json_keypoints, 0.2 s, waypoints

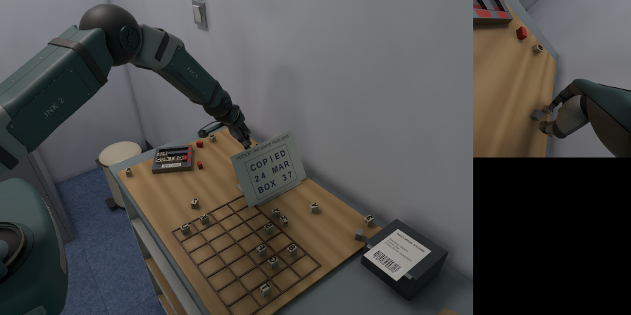R 716 256 61, 32 -31 -89, 57 82 -9, 16, tips 15 25 124, 15 68 125, 7 44 74. Base. Camera 207 -482 655, 43 69 -58, 82 -57 -6
{"arm": {"points": [677.4, 293.3, 168.0, 705.4, 240.9, 62.2, 725.7, 270.5, 59.0], "thumb": [15.5, 25.0, 124.2], "index": [15.3, 68.5, 125.5], "middle": [6.6, 43.5, 73.8]}, "base": [0.0, 0.0, 0.000]}

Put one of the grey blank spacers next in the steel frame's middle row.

{"arm": {"points": [678.2, 292.7, 161.3, 706.2, 240.5, 55.4, 726.6, 270.1, 52.3], "thumb": [15.3, 25.0, 124.2], "index": [15.2, 67.5, 125.4], "middle": [6.6, 43.7, 73.1]}, "base": [0.1, 0.0, 0.000]}
